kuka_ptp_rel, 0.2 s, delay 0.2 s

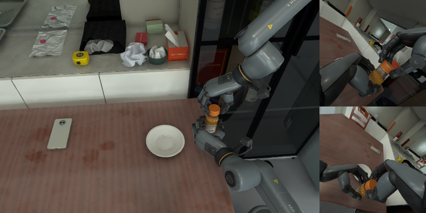R joints 119 42 -119 106 -105 30 -110, 497 38 972, 0 -1 -100, 85 53 -1, 30, tips 17 20 123, 25 65 124, 6 68 125, -14 61 121. L joints -19 16 -32 116 -6 -14 92, 497 41 909, 41 -88 -24, -91 -42 1, 35, tips 17 -17 124, 25 -69 125, 6 -69 124, -14 -65 121. Torso joints 678. Camera 290 537 1542, 45 -51 -73, -76 -65 -1

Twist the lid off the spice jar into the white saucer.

R: PTP_REL {A1 -0.36, A2 -0.75, A3 0.65, A4 -3.11, A5 4.51, A6 -0.12, A7 -5.11}
R: GRIP(14.2)
L: PTP_REL {A1 0.41, A2 -2.73, A3 2.37, A4 -2.35, A5 -0.63, A6 0.43, A7 -0.39}
L: GRIP(20.6)
